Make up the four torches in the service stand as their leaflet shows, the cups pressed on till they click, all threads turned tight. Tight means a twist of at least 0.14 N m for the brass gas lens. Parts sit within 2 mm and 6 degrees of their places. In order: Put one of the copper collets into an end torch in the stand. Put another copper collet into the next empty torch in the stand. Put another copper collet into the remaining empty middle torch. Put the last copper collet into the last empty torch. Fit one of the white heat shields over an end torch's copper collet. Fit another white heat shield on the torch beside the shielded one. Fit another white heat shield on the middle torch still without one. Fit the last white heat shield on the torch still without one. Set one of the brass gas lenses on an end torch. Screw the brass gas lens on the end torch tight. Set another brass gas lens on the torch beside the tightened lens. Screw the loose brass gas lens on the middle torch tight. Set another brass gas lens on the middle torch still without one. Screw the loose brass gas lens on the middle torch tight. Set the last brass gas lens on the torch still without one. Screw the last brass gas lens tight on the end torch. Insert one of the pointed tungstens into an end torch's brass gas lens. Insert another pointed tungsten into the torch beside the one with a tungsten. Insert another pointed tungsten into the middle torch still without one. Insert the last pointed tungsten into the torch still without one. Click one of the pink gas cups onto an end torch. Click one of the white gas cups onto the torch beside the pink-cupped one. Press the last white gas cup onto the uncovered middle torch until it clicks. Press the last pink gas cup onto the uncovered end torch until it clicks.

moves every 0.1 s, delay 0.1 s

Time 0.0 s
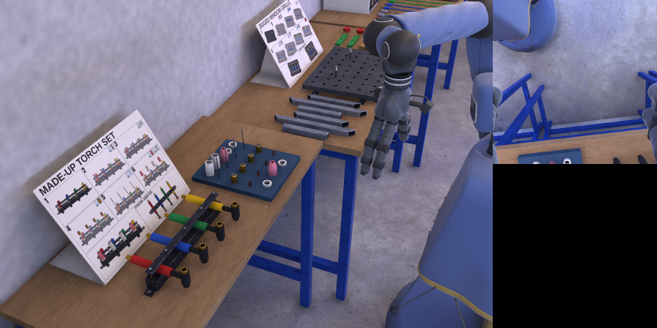C535 R577679515500600500439500421152t500408677i515590678m485590678e655632603

R501499500
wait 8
Rt500501500i500499500m500499500
R501498499t500509500i500491500m500491500
Rt500512500i500488500m500488500
R501498499t500511499i500489499m500489499
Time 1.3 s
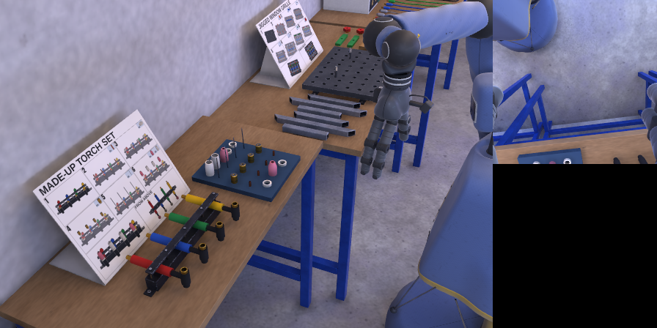C535 R577679515500600500439500421152t500411677i515587679m485587679e655632603

Rt500508499i500490499m500490499
Rt500507500i500489500m500489500
Rt500506500i500488500m500488500
Rt500506500i500488500m500488500
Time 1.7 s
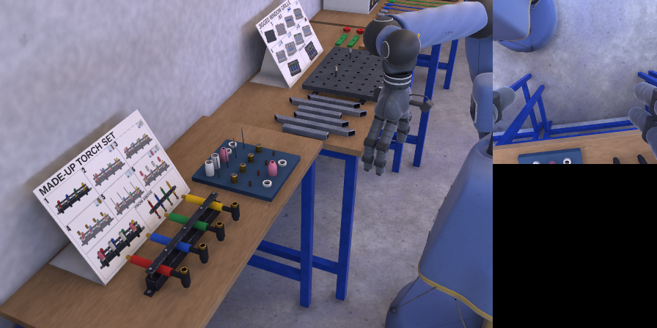C535 R577679515500600500439500421125t500424677i515572678m485572678e655632603

Rt500507500i500488500m500488500
R502499500t500508500i500488500m500488500
R502498500t500508500i500488500m500488500
Rt500509500i500488500m500488500
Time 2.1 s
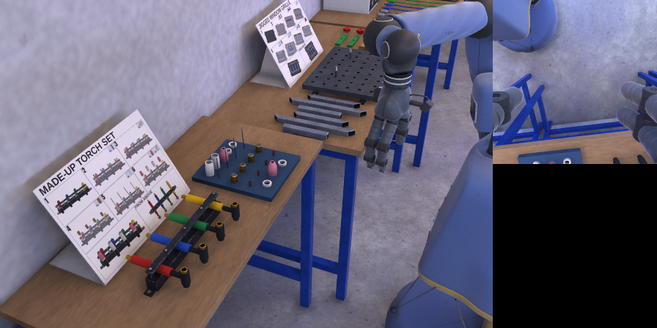C535 R577679515500600500439500421103t500432677i515557678m485557678e655632603

Rt500509500i500488500m500488500
Rt500510500i500488500m500488500
Rt500510500i500488500m500488500
Rt500510500i500488500m500488500
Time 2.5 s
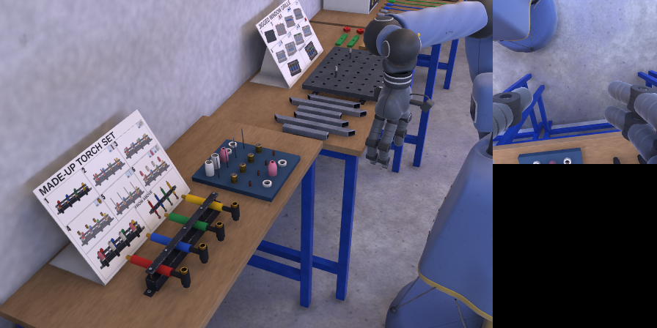C535 R577679515500600500439500421077t500443677i515543678m485543678e655632604

Rt500512500i500488500m500488500
Rt500512500i500488500m500488500
Rt500512500i500488500m500488500
Rt500512500i500488500m500488500
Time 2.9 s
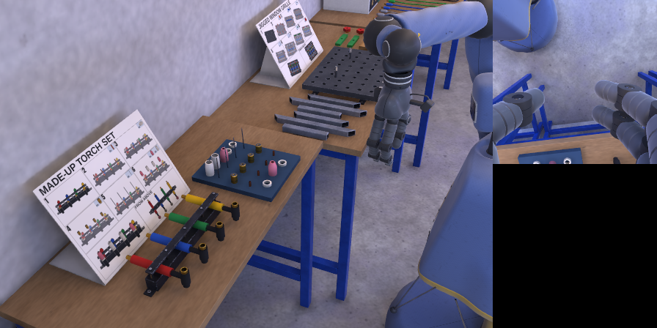C535 R577679515500600500439500421050t500457677i515529678m485529678e655632604

Rt500512500i500495500m500495500
R502498499t500513500i500496500m500496500
R502496499t500513500i500498500m500498500e501496500
R501492500t500504498i500494498m500494498e501492499
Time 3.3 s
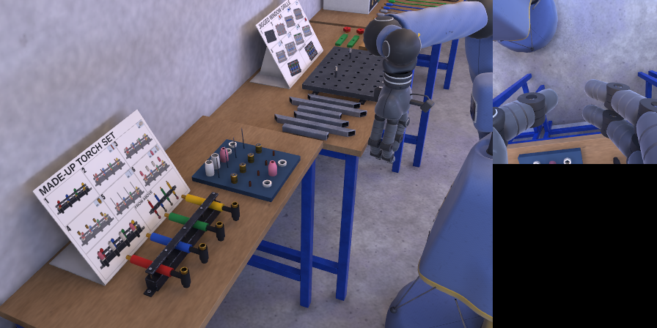C535 R577679515500600500439500421025t500472677i515520678m485520678e655632604

R501487500t500502500i500499500m500499500e500487499
R501484499t500504499i500497499m500497499e500484500
R501480499t500512497i500494498m500494498e499481500
R501476500t500501500i500501500m500501500e498480501
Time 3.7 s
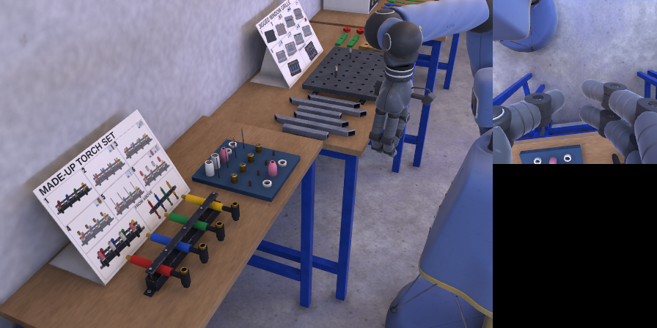C535 R577674515500600500439500421016t500478676i515516678m485516678e655627604

R501472500t500499501i500503501m500503501e497479503
R501474500e497479502
R502476499e499479501
R502478499e500479500
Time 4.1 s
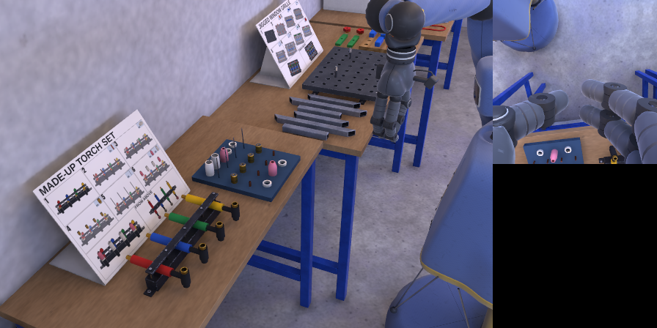C535 R577663515500600500439500421013t500481676i515517678m485517678e654618604

R502478499e500479500
R501478500e499479500
R501478500e499479500
R501479499e500479500
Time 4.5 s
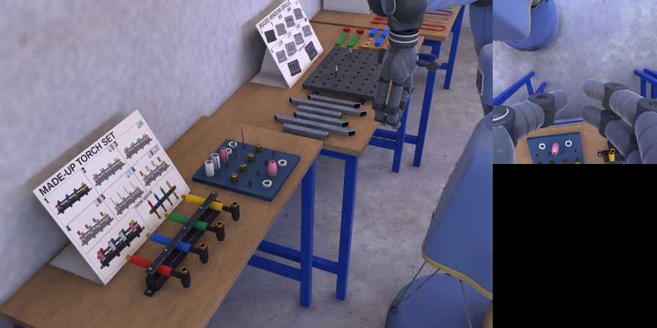C535 R577654515500600500439500421014t500481676i515517678m485517678e654609605

R501478499e499480500
R501478499e499480500
R501479500e500479500
R501478500e500479500
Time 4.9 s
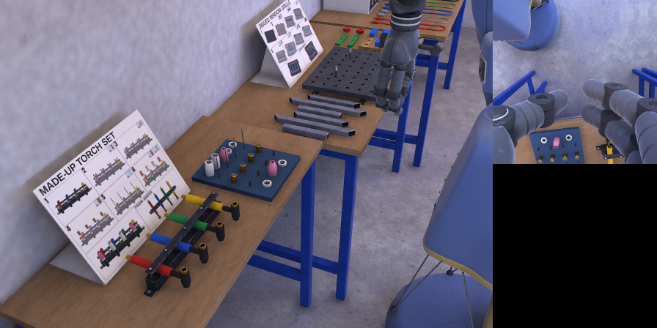C535 R577645515500600500439500421014t500481676i515517678m485517678e654600605

R502478500e500479500
R502479499e500479500
R501479499e500479500
R501479499e499479500
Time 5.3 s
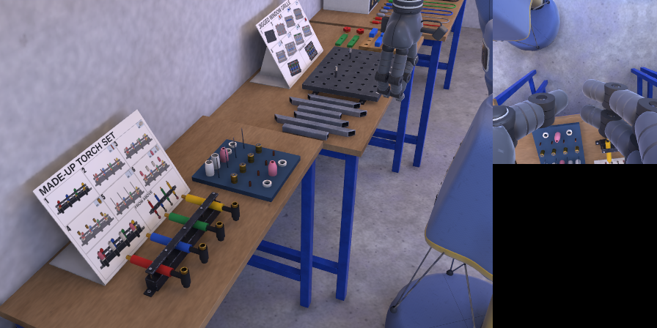C535 R577636515500600500439500421014t500481676i515517678m485517678e654591605

R501478500e500479500
R501479500e501479500
R502479500e500480500
R502479499e499480500
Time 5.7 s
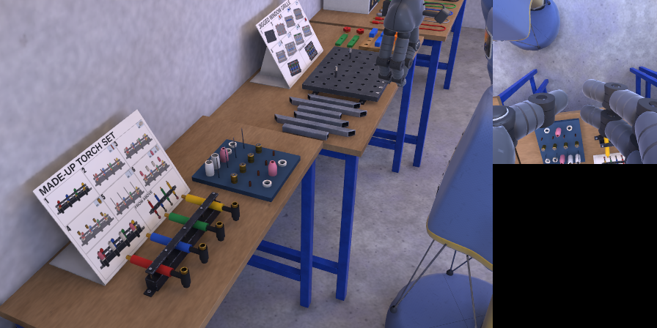C535 R577627515500600500439500421014t500481676i515517678m485517678e654582604

R501479499e499479500
R501478499e500479500
R501478500e500479500
R502478500e499479501
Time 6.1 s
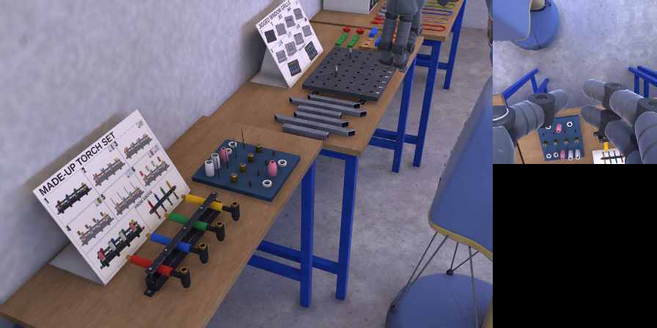C535 R577618515500600500439500421014t500481676i515517678m485517678e654573604

R502477500e499479500
R501478499e500479500
R501480499e501479499
R501483499e502479497
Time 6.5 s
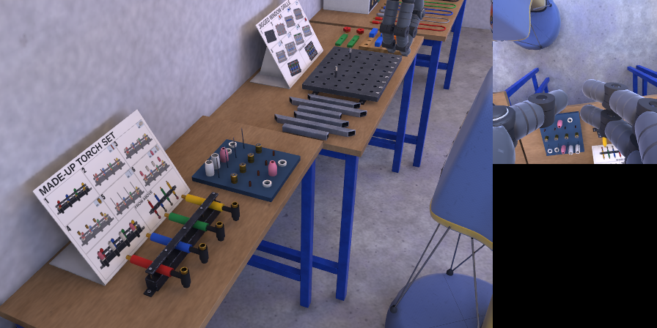C535 R577610515500600500439500421014t500481676i515517678m485517678e654564604

R502487500e503482497
R502492500e502489498
hold
hold
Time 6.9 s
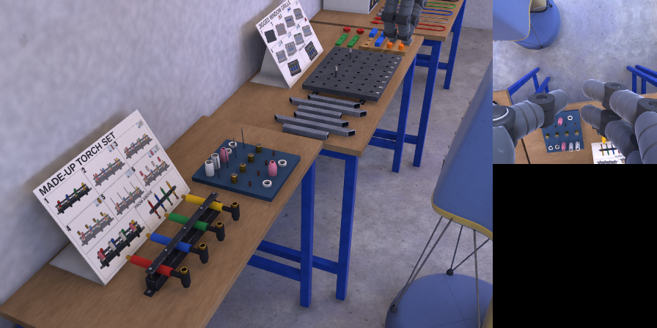C535 R577604515500600501439500421014t500481676i515517678m485517678e656557603

hold
R501498499 B500502500
B500507501
B501515502
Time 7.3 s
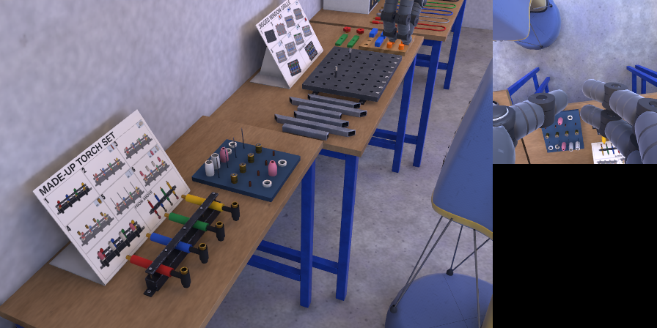C535 R577604515500600500439500421014t500481676i515517678m485517678e655557603

B501523503
B501531504
B502538505
B503545506
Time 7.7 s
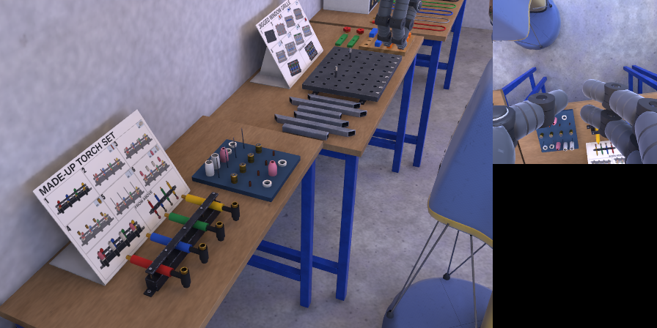C535 R571604508500600500439500420014t500481676i515517678m485517678e649557596

B502551507
B502557507
B503561508
B503565509
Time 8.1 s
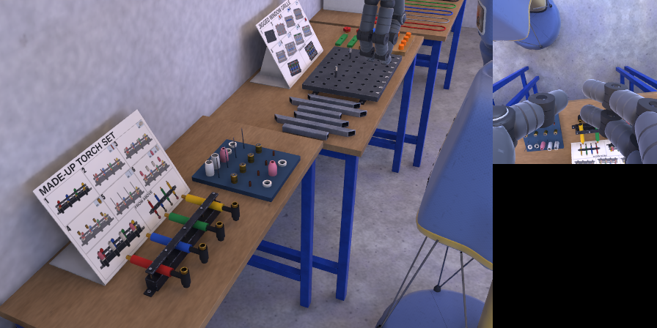C535 R559604489500600500441500419014t500481676i515517678m485517678e634557579

B503568509
B503570509
B503571509
B503570509
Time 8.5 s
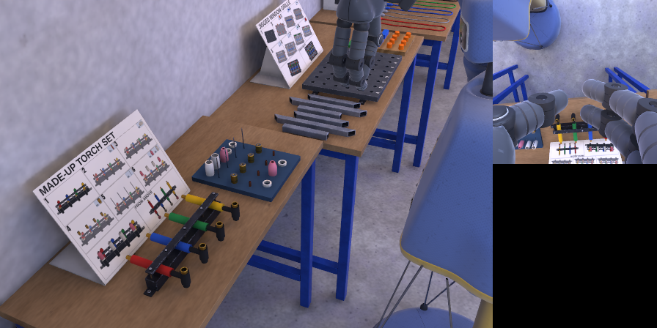C535 R542604464500600500443500418014t500481676i515517678m485517678e615557556

B503569509
B503567509
B503564509
B502561508
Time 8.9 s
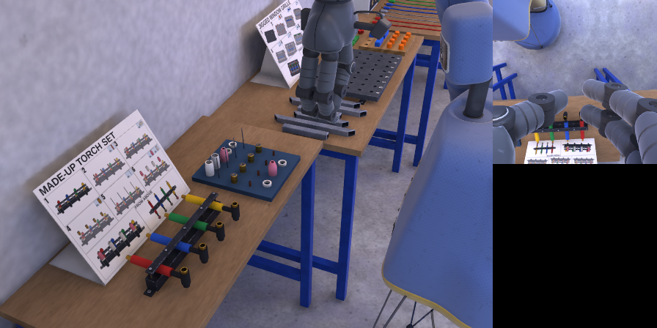C535 R526604437500600501445501416014t500481676i515517678m485517678e597557532

B502555507
B502549506
B502543506
B502537505
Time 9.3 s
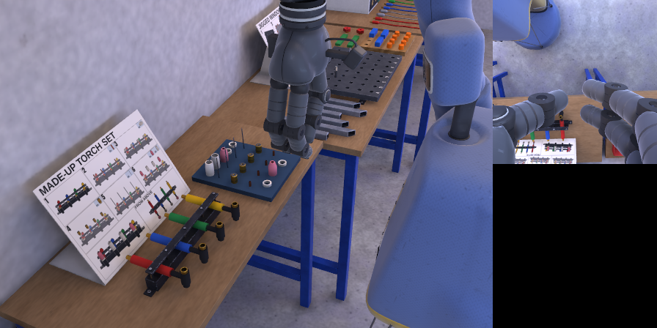C535 R513604416500600501447501415014t500481676i515517678m485517678e582557512

B502529504
B501521503
B500513502
hold
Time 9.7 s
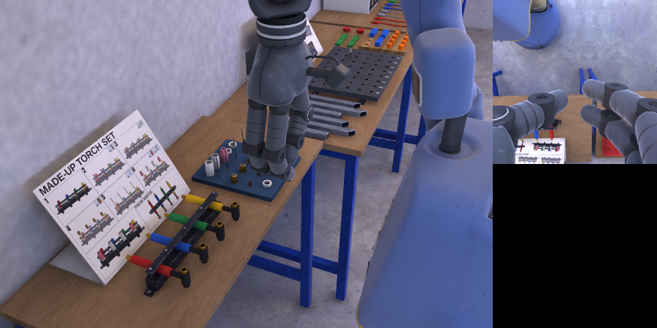C535 R506604404500600501448501414014t500481676i515517678m485517678e574557501

hold
hold
hold
hold
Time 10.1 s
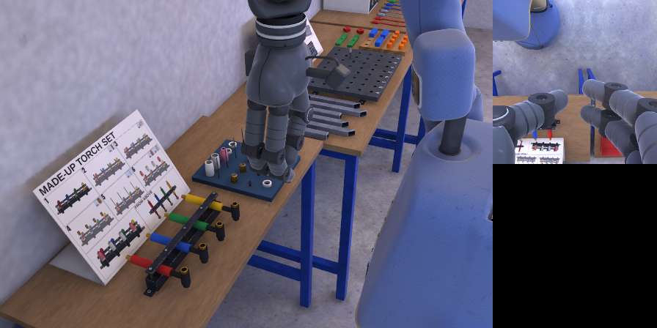C535 R506603403500600500448500414014t500481676i515517678m485517678e574557500

hold
hold
hold
hold
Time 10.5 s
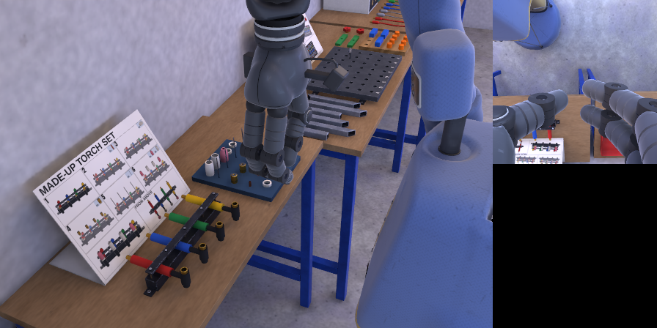C535 R506604403500600500448500414014t500481676i515517678m485517678e574557500

hold
R501499501499502499500
R500499503498504498500
R499499506497506497500e500498511
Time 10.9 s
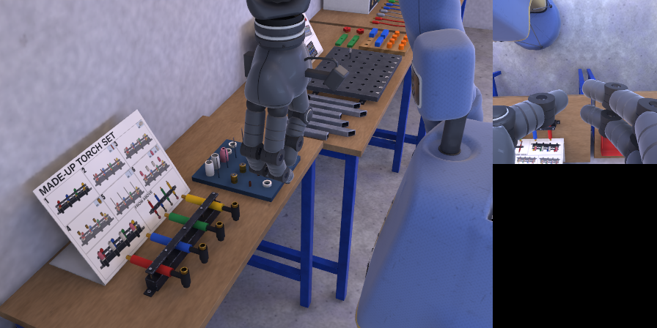C535 R506604403501600500447500415014t500481676i515517678m485517678e573557500

R498500508497508497500e501497514
R498500510496510496500e500497517
R496499511494512495500e500497522
R493500513494514494500e499497525
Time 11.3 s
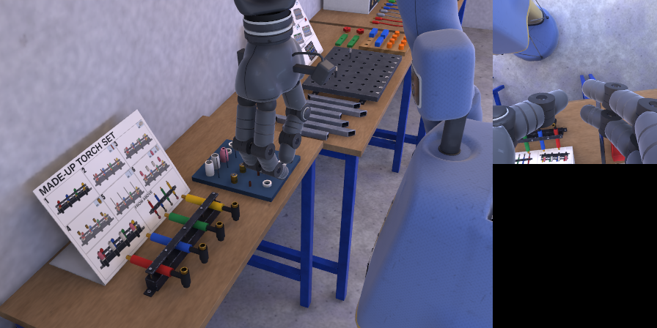C535 R505604406506600495438500421014t500481676i515517678m485517678e573556506

R491501516493516494500e499497528
R489502518493517494500e500497530
R486502520492519494500e501498534
R483504523492521493500e500499537
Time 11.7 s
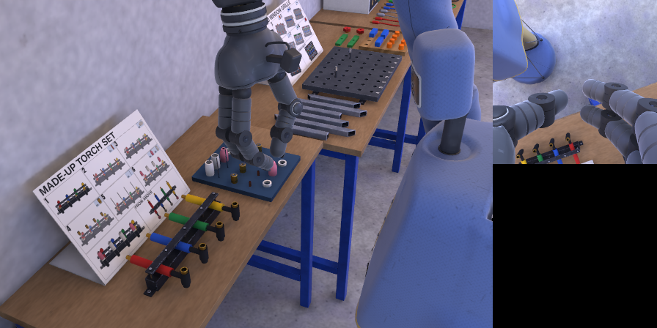C535 R501605412513598484422500438014t500481676i515517678m485517678e572555518

R479507527492523493500e500500540
R476510530492524493500e501501542
R473513534492525493500e502502543
R471517539493527493500e503503544
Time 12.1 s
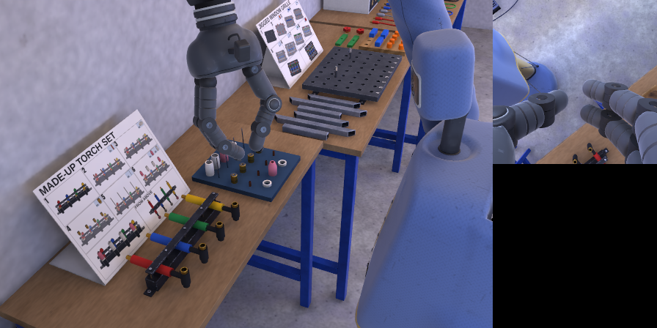C535 R493607421516594470408504462014t500481676i515517678m485517678e570555534

R469522543494528493500e503506546
R469526548495528494500e504508547
R469531554496528494500e505509547
R470536559498529494500e505510547
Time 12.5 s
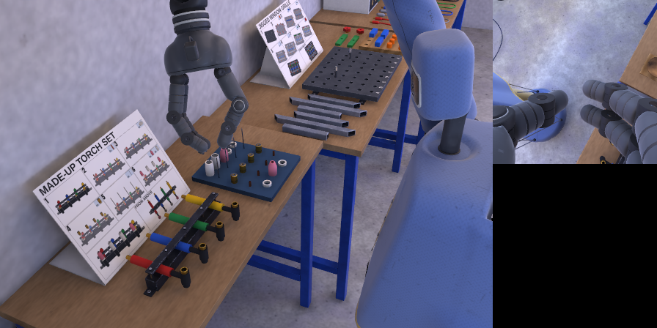C535 R479616438512588455401514500014t500481676i515517678m485517678e570558554

R472542563499529494500e505512546
R476547567501529494500e506514545
R481552571503529493500e507516544
R487555573504528493500e507516543
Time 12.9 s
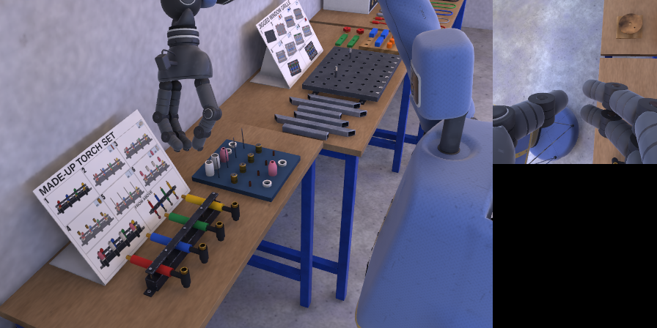C535 R464635468499586448414526544014t500481676i515517678m485517678e571564575

R494557574506526494500e508517541
R500559574507525494500e508518538
R507560574508524493500e508519536
R513558572509522493500e508519533
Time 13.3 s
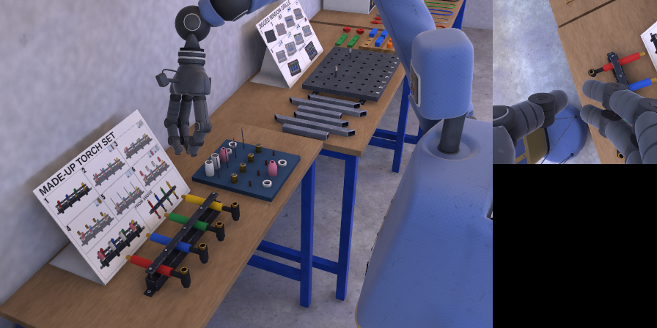C535 R460659500489589455440530574014t500481676i515517678m485517678e573573595

R519556570511520493500e508519531
R524554566511518492500e507519528
R528550562511517492500e507518526
R530546557511515493500e507517524
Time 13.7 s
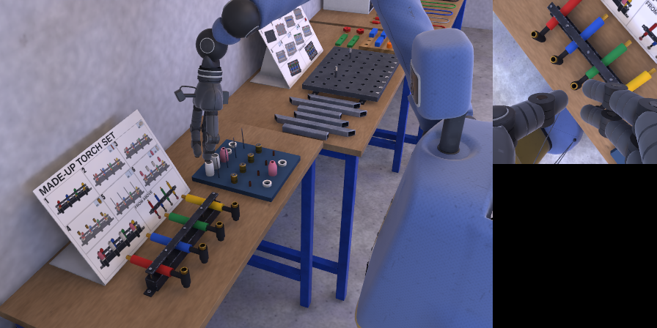C535 R465681528487594468465526590014t500481676i515517678m485517678e577582611

R531541551511513493500e506516521
R532537546511511493500e505515519
R531532541510509494500e505514516
R529527535509508494500e504513514
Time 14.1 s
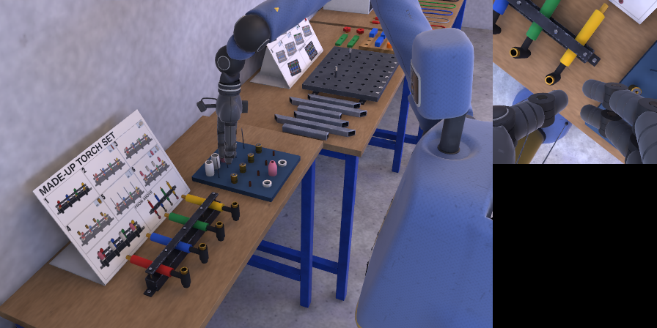C535 R478703555492599485490514598014t500481676i515517678m485517678e580590621

R526522529508506495500e503511512
R522517524507505496500e502509510
R518512518506504496500e501507507
R513509512504502497500e500506505
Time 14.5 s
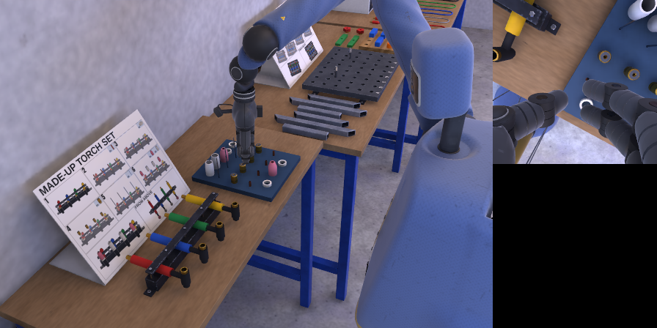C535 R489714570497600496500504600014t500481676i515517678m485517678e583595628

R508505507503501498500e500504503
R504501503
hold
hold
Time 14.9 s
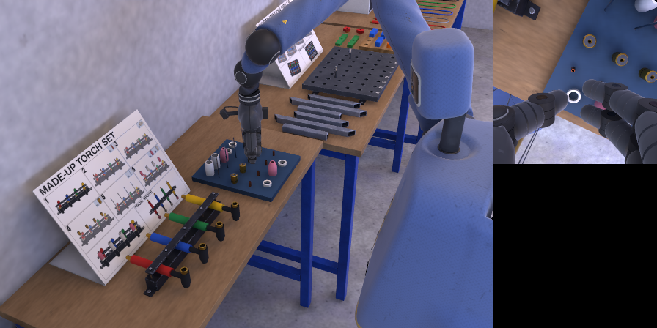C535 R493717574500600500503500600014t500481676i515517678m485517678e583597629

hold
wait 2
R500499498
R499498497
R499498497
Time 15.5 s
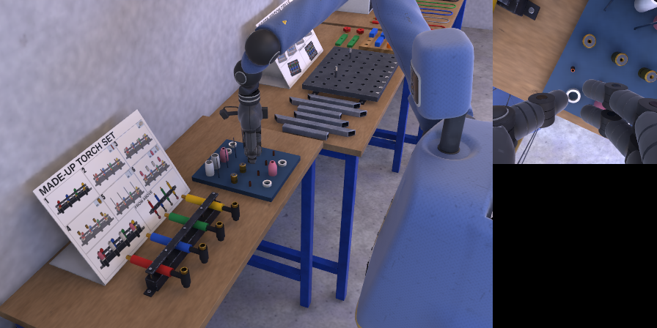C535 R493717574500600500503500600014t500481676i515517678m485517678e583597629

hold
hold
R500508498500501500500
R499518498
